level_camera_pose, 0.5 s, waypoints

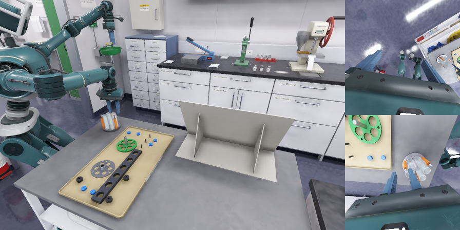R -316 469 891, 0 100 0, -100 0 7, 31. L -415 188 1381, 0 100 0, 38 0 -92, 110. Base. Camera 592, -1 49 87, 100 2 0
R421617473500600500400500507031 L396547595500600500538500408110 B500500500

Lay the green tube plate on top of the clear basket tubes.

R441621436500600500400500505031
